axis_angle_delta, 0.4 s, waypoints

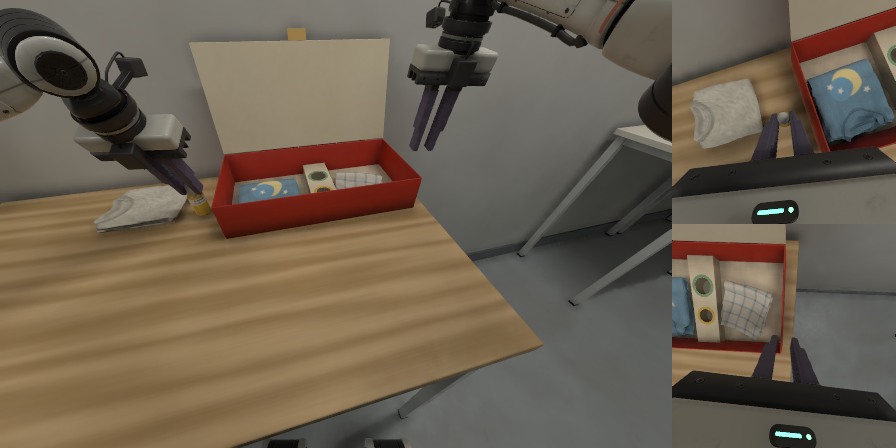R 630 -189 965, 8 6 -99, 14 -99 -5, 24. L 553 309 903, 42 3 -91, 8 -100 0, 20. Base. Head 0 43. Camera 153 0 1169, 73 0 -68, 0 -100 0

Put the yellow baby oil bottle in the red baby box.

right position: 0.0 0.0 0.0
left position: 0.0 -0.5 7.8; rotation: -0.05 0.04 -1.00 1.5; gripper: 1.4
base: 0.0 0.0 0.0
